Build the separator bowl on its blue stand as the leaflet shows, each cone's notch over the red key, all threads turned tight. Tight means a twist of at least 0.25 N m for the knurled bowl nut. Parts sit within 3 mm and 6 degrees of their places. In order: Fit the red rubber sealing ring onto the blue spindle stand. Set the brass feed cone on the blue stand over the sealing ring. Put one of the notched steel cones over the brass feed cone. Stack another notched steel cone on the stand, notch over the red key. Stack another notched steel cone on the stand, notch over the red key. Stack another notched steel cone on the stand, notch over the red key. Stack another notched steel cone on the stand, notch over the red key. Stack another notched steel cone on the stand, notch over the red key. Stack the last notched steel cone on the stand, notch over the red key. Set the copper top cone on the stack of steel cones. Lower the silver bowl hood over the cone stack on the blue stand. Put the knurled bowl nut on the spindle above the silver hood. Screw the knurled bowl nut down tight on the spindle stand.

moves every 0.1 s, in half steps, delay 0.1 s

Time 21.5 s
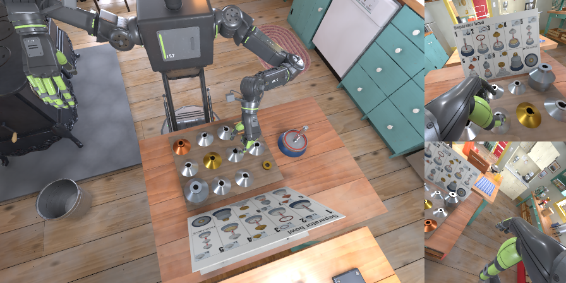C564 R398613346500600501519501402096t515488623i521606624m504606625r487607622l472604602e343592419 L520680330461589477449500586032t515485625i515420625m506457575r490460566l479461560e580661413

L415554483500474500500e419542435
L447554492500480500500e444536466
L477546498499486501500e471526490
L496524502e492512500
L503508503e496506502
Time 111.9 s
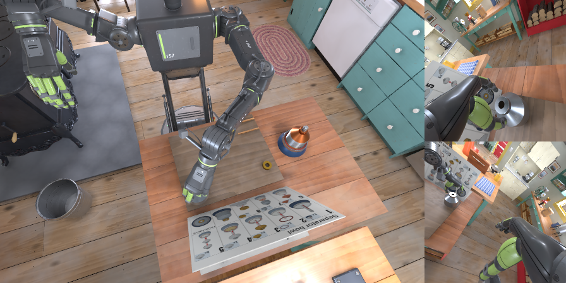C564 R398613346500600501519501402096t515488623i521606624m504606625r487607622l472604602e343592420 L484678290500600500548500588061t515491624i524415626m506415625r490460566l479461559e538632375

L500498503
hold
hold
L504498504
hold
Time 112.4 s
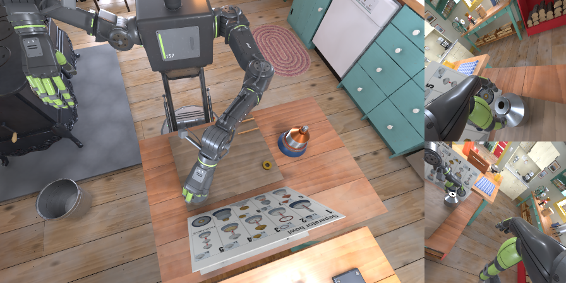C564 R398613346500600501519501402096t515488623i521606624m504606625r487607622l472604602e342592420 L484678290500600500548500588061t515491624i524415626m506415625r490460566l479461559e538632375

hold
hold
L500508503t500495500i500504500m500505500
L499518501
L499524501t500495500i500504500m500505500
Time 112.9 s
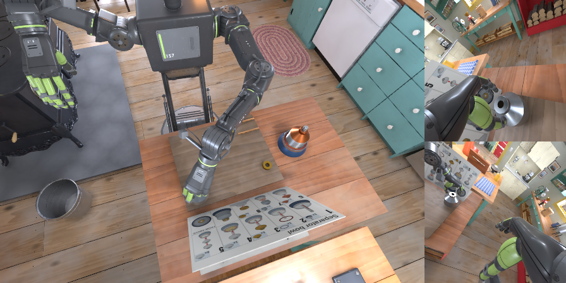C564 R398613346500600501519501402096t515488623i521606624m504606625r487607622l472604602e342592420 L484679291500600500548500588056t515488624i524418626m506418625r490460566l479461559e538633375

L500522503t500496500i500505500m500505500
L502514504t500496500i500505500m500505500
L503504503t500496500i500505500m500505500
Lt500496500i500506500m500505500
Lt500496500i500506500m500505500
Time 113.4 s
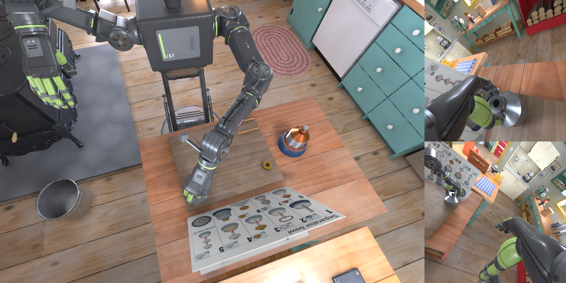C564 R398613346500600501519501402096t515488623i521606624m504606625r487607622l472604602e342592420 L484684290500600500548500588042t515483624i524425626m506426625r490460566l479461559e538635375

Lt500501500i500506500m500505500
Lt500496499i500503499m500502499
Lt501487498i499505498m500505498r500499498l500499498
Lt501479496i499508498m500507497r500500497l500500497
Lt502478495i499509498m500508497r500500497
Li499510498m500510497r500500497l501500497
Lr500500497
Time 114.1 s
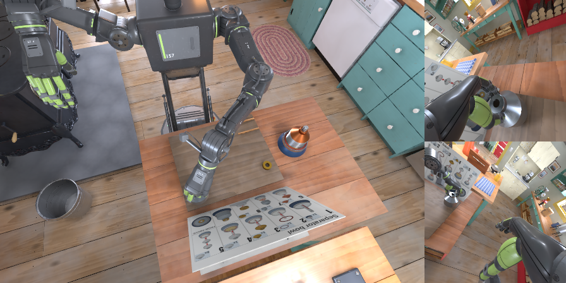C564 R398613346500600501519501402096t515488623i521606624m504606625r487607622l472604602e342592420 L484684290500600500548500588037t515481624i524429625m506428625r490460563l479461557e538635375

L501496501r500500497l501499498
L500494503r500500497l500500498
L500490503
L502488504i499511498r500499498l500500498
L502484504
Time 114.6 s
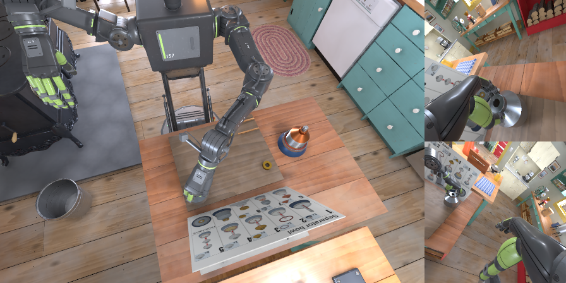C564 R398613345500600501519501402096t515488623i521606624m504606625r487607622l472604602e342592420 L484683290500600500548500588037t515480624i524428626m507428625r490460559l479461553e538635375

L503470503
L506454505i498512497m499510497r499499498l500499499e499474499
L525434515e523462511
L551426531e552462521
L581432545m500509497r500498499l500499500e579470536
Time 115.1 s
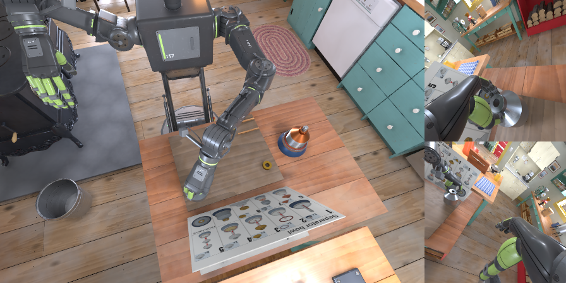C564 R398613345500600501519501402096t515488623i521606624m504606625r487607622l472604602e343592420 L486674291500600500548500587036t516480624i524429626m506429625r490458556l479460551e540630376

L601446556e592482545
L612458561e597486558
L612464561
L610466561
L610464561
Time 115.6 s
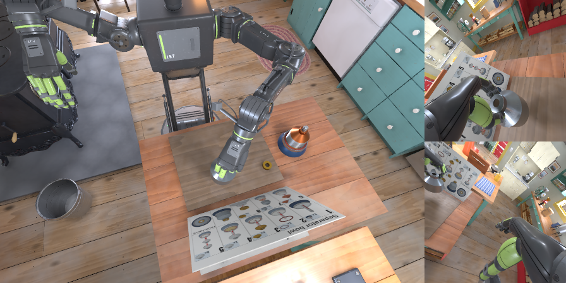C564 R398613346500600501519501402096t515488623i521606624m504606625r487607622l472604602e343592420 L512661305500600500548500588036t516480624i524429626m506429625r490457556l478459551e565625390

L612464561
L612462561e558492570
L612464561
L611464560
L610466561
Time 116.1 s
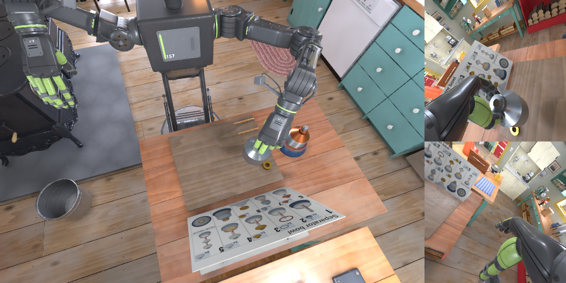C564 R398613346500600501519501402096t515488623i521606624m504606625r487607622l472604602e343592420 L542652321500600500548500588036t516480624i524429626m506429625r490457556l478459551e582624409

L611466560
L611470560
L611474560e520496555
L604484556
L594492552
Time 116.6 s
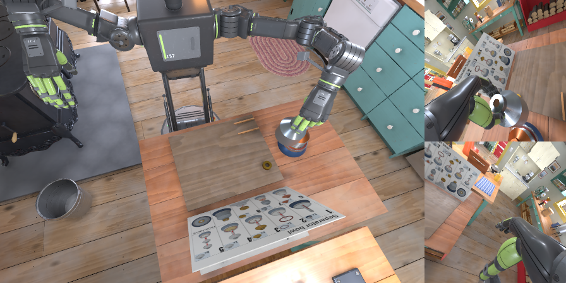C564 R398613346500600501519501402096t515488623i521606624m504606625r487607622l472604602e343592419 L573644337500600500548500587036t516480624i524429626m506429625r490457556l478459551e591625426

L569498540
L546500527
L522500512
L506498505
hold
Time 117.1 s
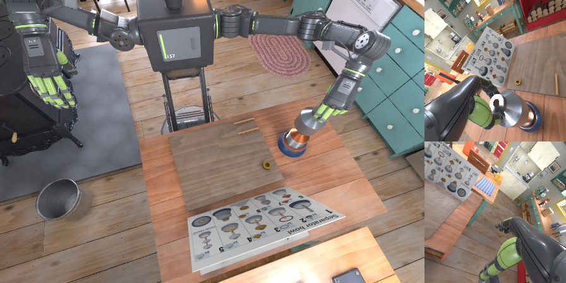C564 R399613346500600501519501402096t515488623i521606624m504606625r487607622l472604602e343592419 L591645346499600500549500587036t516480624i524429626m506429625r490457556l478459551e593627433

hold
hold
hold
L496494502
hold
L496494502
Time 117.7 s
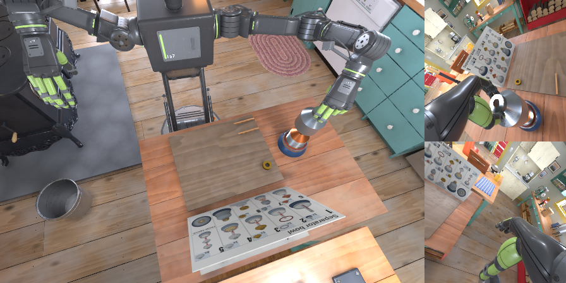C564 R399613346500600501519501402096t515488623i521606624m504606625r487607622l472604602e343592419 L590645346500600500549500587036t516480624i524429626m506429625r490457556l478459551e593627433

hold
hold
hold
L499514501497500497500
L499536501493500496500
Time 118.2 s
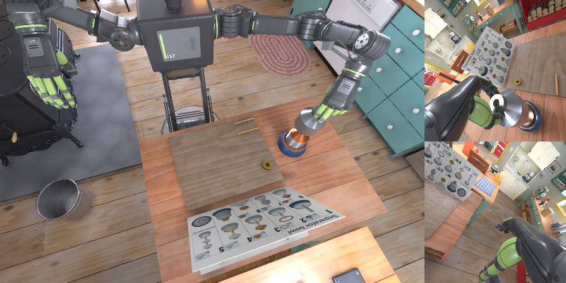C564 R399613346500600501519501402096t515488623i521606624m504606625r487607622l472604602e343592419 L590644346500600500549500587036t516480624i524429626m506429625r490457556l478459551e593627433

L500550503494500497500
L500554503496500499500
L497558503
L497558503
L497548500
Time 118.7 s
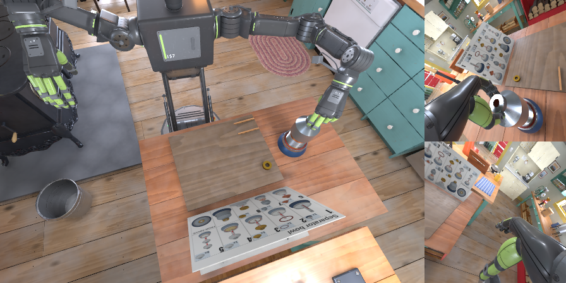C564 R399613346500600501519501402096t515488623i521606624m504606625r487607622l472604602e343592419 L590659346502600496549502587036t516480624i524429626m506429625r490457556l478459551e595632439

L499536501
L497524503e500502506
L497522503e500500506
L497518503e500500506
L497520503
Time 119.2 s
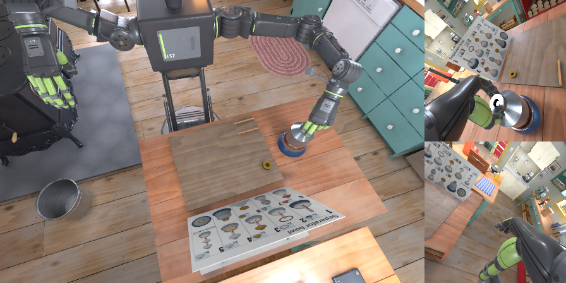C564 R399613346500600501519501402096t515488623i521606624m504606625r487607622l472604602e343592419 L590670346502600496549502587036t516480624i524429626m506429625r490457556l478459551e595634441

L499520501
L499520501
L499510501
hold
hold
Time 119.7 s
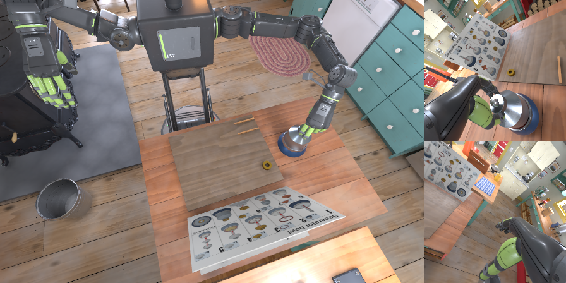C564 R399613346500600501519501402096t515488623i521606624m504606625r487607622l472604602e343592419 L590675346502600496549503587036t516481624i524429625m506430625r490457556l478459551e595635442

hold
Lt500489498i499506499m500504499
Lt500499500i500500501m500501500
L499498501t500502500i500498500m500498500
L499494501t500504500i500496500m500496500
L499476501t500507500i500491499m500491500r500501502l500501502
L496456499500496500500m500491500r500504504l500501504
L480450484500484500500t500502500m500495500r500501505l500501503
L459458470501468501500i500499500r500501503l501501505
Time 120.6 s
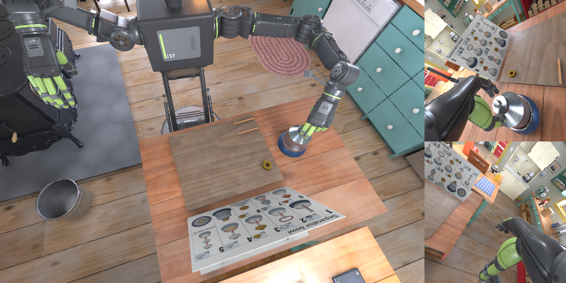C564 R399613346500600501519501402096t515488623i521606624m504606625r487607622l472604602e343592419 L590670346502600496548502588053t515488624i524420625m506421625r490459558l478460553e595634441

L438492453503450503500r500500502
L424526440503436503500r500500502l501501504
L421546435501432501500r500500502l500500502
L420556433500432503500r500500502e478498424
L424568440500434503500r500500502
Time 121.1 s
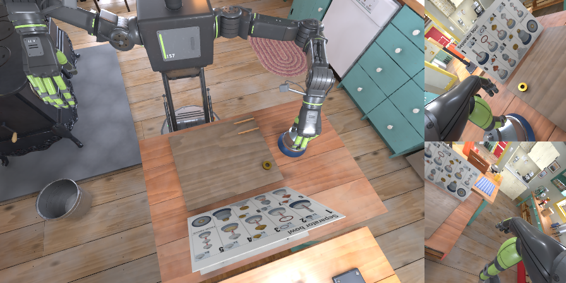C564 R398613346500600501519501402096t515488623i521606624m504606625r487607622l472604602e343592419 L574671332502600499502500600053t515488624i524419625m506420625r490459563l479461559e593633430

L435576447500438503500r500500502
L453584462500450503500r500500502
L470582477500464500500
L486568492500478500500
L496546499499488501500
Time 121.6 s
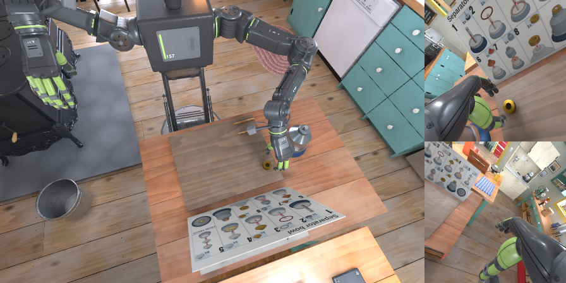C564 R398613345500600501519501402096t515488623i521606624m504606625r487607622l472604602e343592419 L559692320500600501453500588053t515488624i524419625m506420625r490459566l478461559e584638410

L501524501
hold
hold
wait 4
L503498503
hold
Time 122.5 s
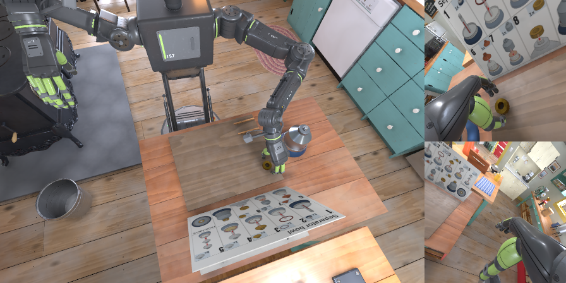C564 R398613346500600501519501402096t515488623i521606624m504606625r487607622l472604602e343592419 L558699319500600500449500586053t515488624i524419625m506420625r490459566l478461559e583641409

hold
hold
L499506501t500495500i500505500m500504500
L497514503e499502499
L499520504t500495500i500505500m500504500e499504499
L500518503t500496500i500505500m500504500e499506499
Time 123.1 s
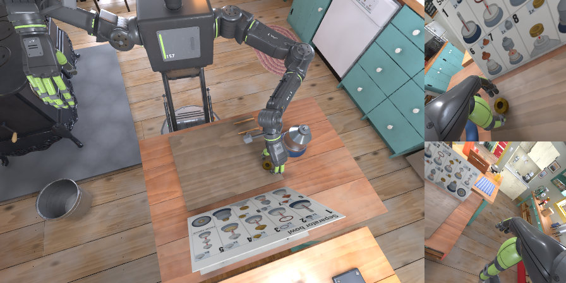C564 R398613346500600501519501402096t515488623i521606624m504606625r487607622l472604602e343592419 L558701319500600500449500586047t515484624i524423625m506423625r490459566l478461559e582642409

L500512503t500496500i500505500m500504500e499506499
Lt500496500i500505500m500504500e500500500
L500500503t499496500i500505500m500504500
Li500505500m500504500
Lt500501500i500501500m500504501
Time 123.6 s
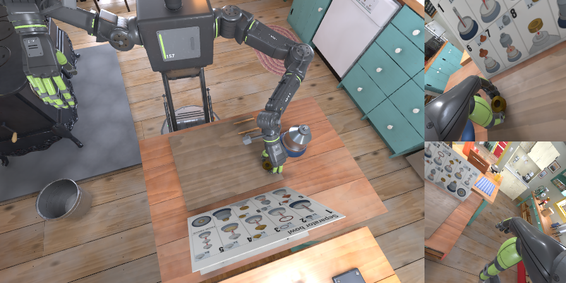C564 R398613346500600501519501402096t515488623i521606624m504606625r487607622l472604602e343592419 L558704319500600500449500586036t515480624i524430626m506429625r490459566l478461559e582642409

Lt500501500m500504501
Lm500505500
L500500503m500506500
L500498503t500495499i500503499m500502499
L500494503t501488498i499506499m500504498r500500498l501500498
L500480503t501483496i499507498m500506497r500500497
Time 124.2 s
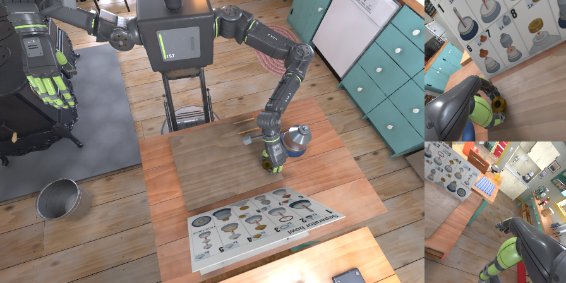C564 R398613346500600501519501402096t515488623i521606624m504606625r487607622l472604602e343592419 L558703319500600500449500586033t515480624i524432625m506434626r490459566l478461559e582642408

L501458501500496500500t501487498i499506499m500505498r500500497l501500497
L509436508500484500500m500506498r500500497
L518422516500470500500t501487498i499507499m500507498r500500497l500500498
L528424526500454500500t501485497i499508498r500500497l500500498
Re500500500 L533432529500444500500t501483496i499509498m500508497r500500497l500499498e497468494
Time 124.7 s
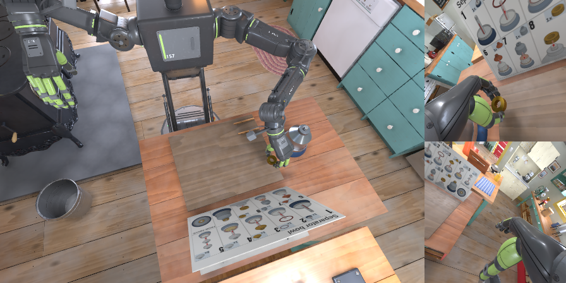C564 R398613346500600501519501402096t515488623i521606624m504606625r487607622l472604602e343592420 L561689321500600500435500576031t515478624i524432626m506434625r490460561l479461555e583638409

L536442531501440499500t501482496l500499498
L536446531501440499500r500499497l500499498
L536450531500440500500l500499498
L536452531500438500500
L538454533500438500500r499499499l500499499e490476488
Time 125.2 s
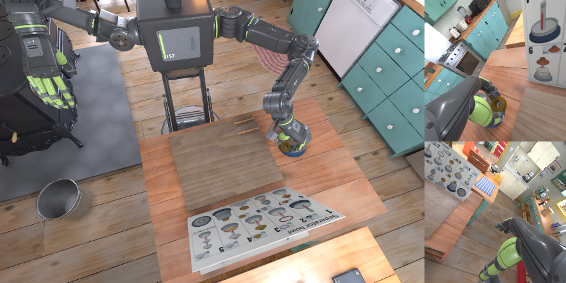C564 R398613346500600501519501402096t515488623i521606624m504606625r487607622l472604602e343592419 L571675330500600499405500530030t515478624i524432626m506434625r490459557l478459552e582632407

L539458534503438500500e488462489
L542462537503440500500e491454497
L545466540500440500500e493450502
L549476541500444500500e496456507
L549486541500450500500e499466510
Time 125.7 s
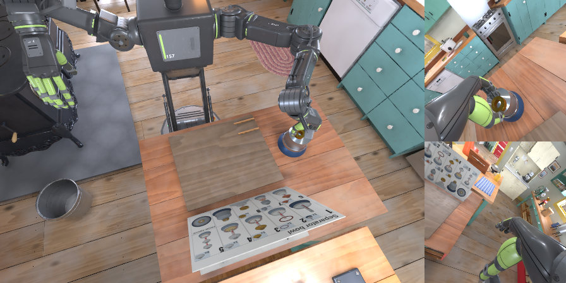C564 R398613346500600501519501402096t515488623i521606624m504606625r487607622l472604602e343592420 L582665339500600500404500474030t515478624i524432626m506434625r490458556l478458551e580622406

L542498537500462500500e503478514
L532504530503476500500e503486511
L518504516503488500500e500490506
L504500507500496500500e500498500
L499496501
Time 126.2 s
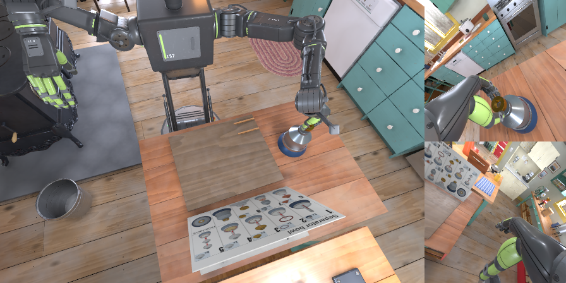C564 R398613346500600501519501402096t515488623i521606624m504606625r487607622l472604602e343592420 L591665346500600500413500450030t515478624i524432626m506434625r490458556l478458551e580616409

hold
L499498501
L499504504499500499500
L497510506497500497500e502496504
L499512504e500492503
L500510503e499492501
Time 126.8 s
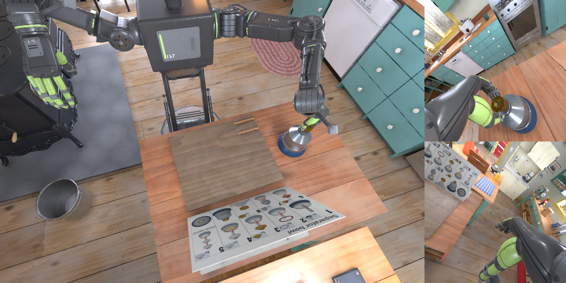C564 R398613346500600501519501402096t515488623i521606624m504606625r487607622l472604602e343592420 L590666346501600499413501450030t515478624i524432626m506434625r490458556l478458551e581616410

L499510501
L500510500
L501508499500506500500
L501508499500518500500
L501508499500556500500t504483496r500499499
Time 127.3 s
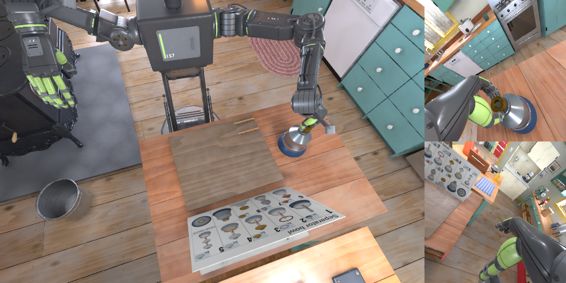C564 R398613346500600501519501402096t515488623i521606624m504606625r487607622l472604602e343592419 L590668347502600499413501451030t514478624i524433625m506434625r490458556l478458551e581615410

L501508499500594500500
L500508500499614501500
L500508500500618503500
L497508497500618500500
L496508496500618500500
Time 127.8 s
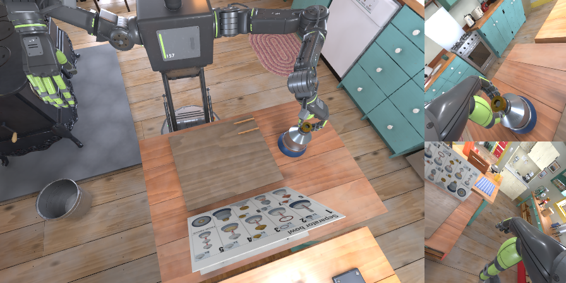C564 R398613346500600501519501402096t515488623i521606624m504606625r487607622l472604602e343592419 L591668347500600498404500529030t516478624i524432626m506434625r490457556l478458551e591619429

L494508497500608500500e517528573
L494506497497600500500
L496506499497592500500
L496506499499586501500
L496506499500586500500
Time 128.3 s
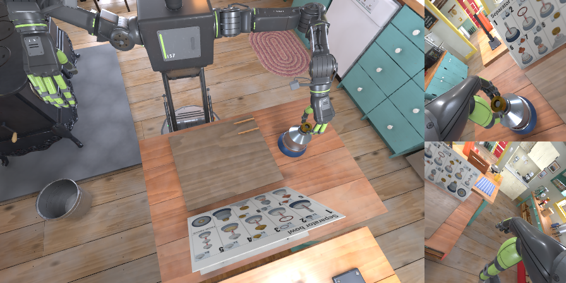C564 R399613346500600501519501402096t515488623i521606624m504606625r487607622l472604602e343592419 L591668346499600499471501596030t515478624i524432626m506433625r490457556l478458551e595626446

L496506499500586500500
L496506499500588500500
L499504499499588499500
L499504499499598499500t500483496i498509497e488512423
L499504499500604500500
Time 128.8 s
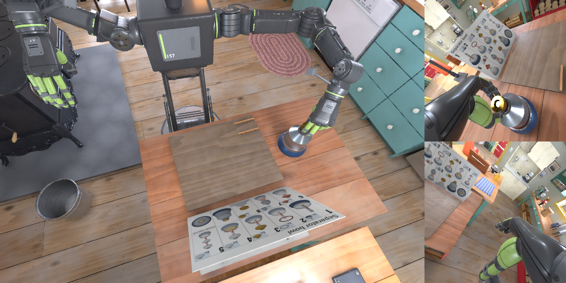C564 R398613346500600501519501402096t515488623i521606624m504606625r487607622l472604602e343592419 L591668346499600501549500587030t517478624i524432626m506434625r490457556l478458551e594627439

L497504500499570501500
L499502501499528501500
hold
hold
L501504501500496500500t498487498i499507499m500505499
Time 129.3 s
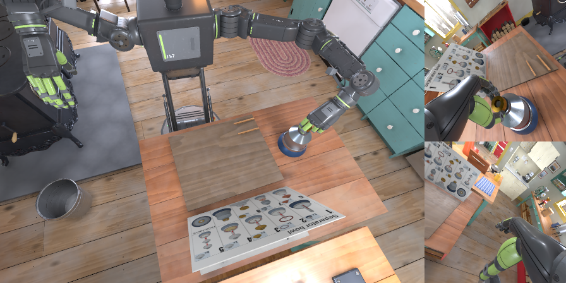C564 R398613346500600501519501402096t515488623i521606624m504606625r487607622l472604602e343592419 L590669346498600501585501553030t517478624i524432625m506435625r490457556l478458551e591628426

L501504501501484499500t499496500i500502500m500502500
L500504503501448499500t500501500i500499500m500499500
L500504503500414500500t501503500i500497500m500497500
L500502506499404501500t502504500i500495500m500495500
L497498506499408501500
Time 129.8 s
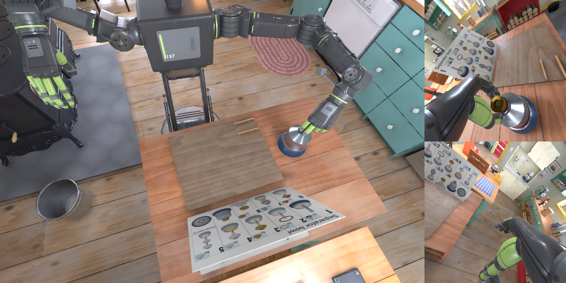C564 R398613346500600501519501402096t515488623i521606624m504606625r487607622l472604602e343592419 L590670346499600502560499580035t516481624i524431625m506432625r490457556l478458551e594629436

L496496504497412500500t500500499i500497500m500496500r500500501l500500501
L494496503499414499500t499499500i500498500m500496500r500500503l501502503
L496498502500414500500t498499500m500496500r500501503l501503504e500492508
L497500500501412501500r500502506l500501504
L497498500500408500500i500499500r500501504l500500503
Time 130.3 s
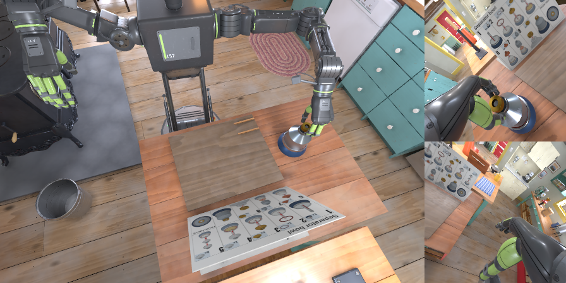C564 R398613346500600501519501402096t515488623i521606624m504606625r487607622l472604602e343592419 L590669347499600500482500598042t516482624i524426625m506426625r490458559l478460554e595629446

L500500500500402500500r500500504l500500503
L500498500503394500500r500500502e486476430
L500498500503386500500r500500502
L501496499503382500500r500500502l501500501e467468401
L500500500503382500500l501500501
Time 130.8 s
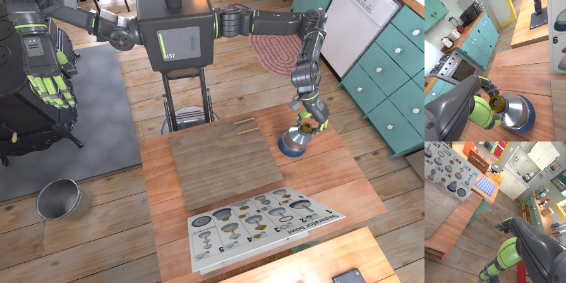C564 R398613346500600501519501402096t515488623i521606624m504606625r487607622l472604602e343592419 L590669346499600499410500543043t515482624i524425625m506425625r490459564l478461558e592625431

L500500500503384500500r500501501e450472398
L500502503504392501500l500500501e446462414
L500494503503430500500
hold
L500498506501496501500
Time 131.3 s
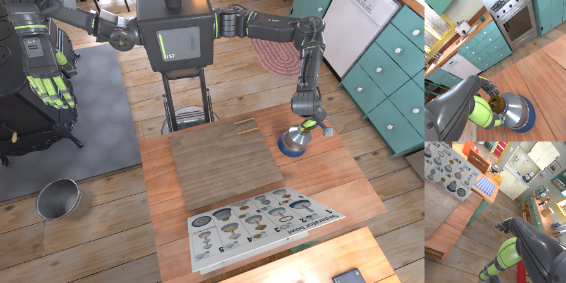C564 R398613345500600501519501402096t515488623i521606624m504606625r487607622l472604602e343592419 L590669346500600499413500451043t515482624i524425625m506425625r490460566l478461560e581617410

hold
hold
hold
hold
L500492503500506500500t500495500i500505500m500505500e499486504
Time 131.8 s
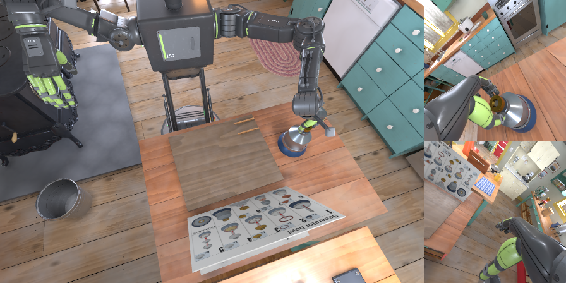C564 R398613346500600501519501402096t515488623i521606624m504606625r487607622l472604602e343592419 L590669346500600500414500450043t515482624i524425625m506425625r490460566l478461560e581617409

L502486507500510500500e502480513
L500488506499512499500t500495500i500505500m500505500e503486511
L500496506500518500500t499501500i500501500m500501500e506490514
L500500503500554500500t500492498i499504499m500504498r500500499l501500499
L499500501499592501500t501481496i499509498m500509497r500500497l501500497
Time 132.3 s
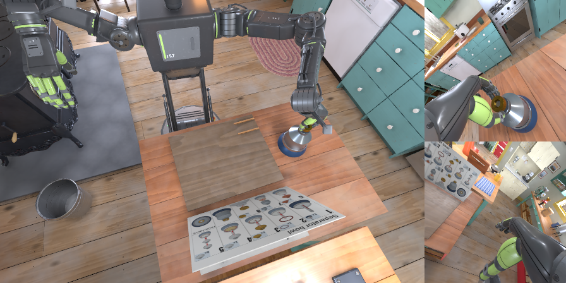C564 R398613346500600501519501402096t515488623i521606624m504606625r487607622l472604602e343592420 L590668347500600500409500459035t516479625i524430626m506430626r490460566l478461560e581614412

L497498503499610501500t502471491i498514496m499513495
L497498503499616501500t501480495i499511497m500509497r500500497l501500497
L497498500497616500500t501479494i498513497m500510497r500500497
L494498500497612500500l500500498e526532587
L493498499497608500500t501478493r500500497l500500498
